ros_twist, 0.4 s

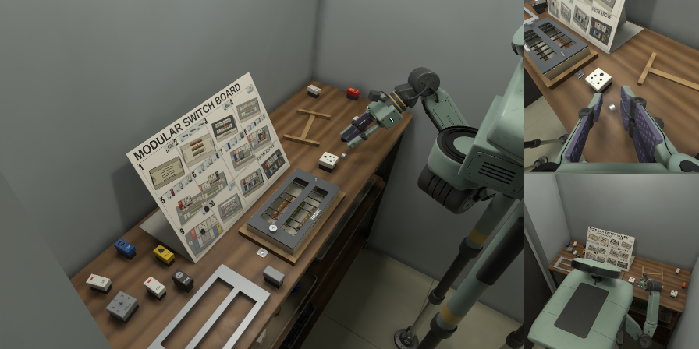R 521 -143 875, 49 53 -69, 71 -71 -5, 29. Base. Camera 235 741 1566, 41 -60 -69, -82 -57 1

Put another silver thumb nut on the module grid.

twist: {linear: {x: 0.003, y: 0.005, z: 0.002}, angular: {x: -0.27, y: 0.34, z: -0.53}}
gripper: {position: 0.029}
cmd_vel: {linear: {x: 0.000, y: 0.000}, angular: {z: 0.000}}
